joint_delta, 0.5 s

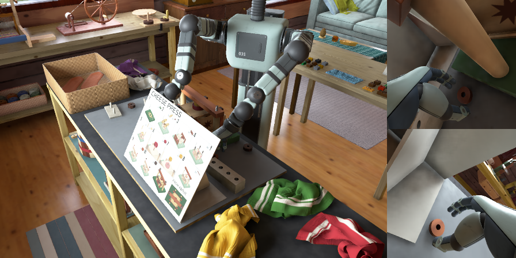R joints 115 -1 9 81 35 -5 36, 615 -262 871, 1 0 -100, 70 -72 1, 54, tips 12 6 104, 20 73 105, 6 73 106, -9 34 55. L joints 105 8 34 69 5 -16 -60, 617 26 868, 1 0 -100, -60 80 -1, 48, tips 13 -9 105, 20 -69 105, 5 -70 105, -8 -34 55. Torso joints 737. Base. Camera 1566 372 1633, -76 -35 -55, -42 91 0

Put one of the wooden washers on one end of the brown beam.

R500500500500500500499500t500500500i500500500m500500500r500500499 L459479492455489500492486t500493500i500508500m500509500r500500500
